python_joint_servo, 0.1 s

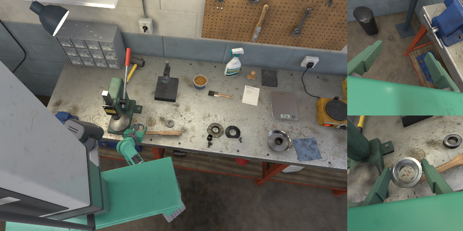R joints -26 -17 17 108 111 88 27, 498 -171 84, 72 -38 -58, -46 -89 0, 71. L joints 10 -46 27 129 2 -78 -133, 376 381 115, 61 43 -67, 57 -82 0, 104. Torso joints 376. Base. Camera -191 -256 1553, 44 -9 -90, -22 -97 -2
right.servo_j([-0.448, -0.297, 0.296, 1.891, 1.946, 1.528, 0.465])
right.gripper.move(0.071)
left.servo_j([0.183, -0.805, 0.476, 2.255, 0.041, -1.365, -2.318])
left.gripper.move(0.104)
torso.move(0.376)
base.move(0.000, 0.000, 0.000)

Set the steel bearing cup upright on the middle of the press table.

right.servo_j([-0.580, -0.271, 0.300, 1.858, 1.870, 1.592, 0.507])
right.gripper.move(0.061)
left.servo_j([0.184, -0.804, 0.476, 2.254, 0.042, -1.363, -2.319])
